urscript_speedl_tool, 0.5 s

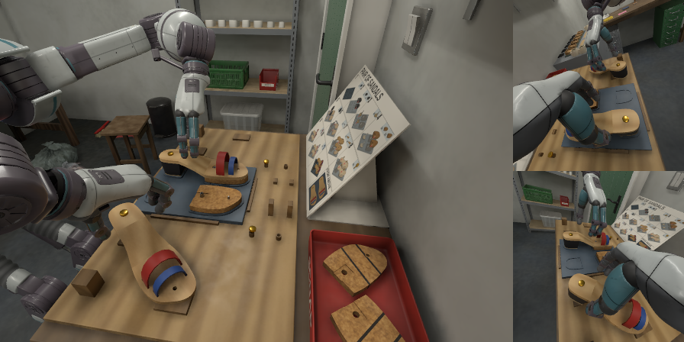R -244 358 344, -18 96 23, 69 -5 73, 82, tips 22 7 154, 30 110 155, 5 109 155. L -183 334 588, -14 99 -3, -20 0 98, 77, tips 21 -9 153, 30 -107 154, 6 -107 155. Base. Camera 463, 0 59 81, 100 0 0

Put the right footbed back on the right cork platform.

speedl(in_tool([0.000, 0.000, 0.000, 0.01, 0.00, 0.00]), a=5) # right
rq_move(78) # right
set_thumb([0.000, 0.000, 0.000]) # right
set_index([0.000, 0.000, 0.000]) # right
set_middle([0.000, 0.000, 0.000]) # right
speedl(in_tool([-0.054, -0.029, -0.029, 0.06, -0.07, -1.03]), a=5) # left
rq_move(89) # left
set_thumb([0.000, 0.000, 0.000]) # left
set_index([0.000, 0.000, 0.000]) # left
set_middle([0.000, 0.000, 0.000]) # left
set_base([0.000, 0.000, 0.000])
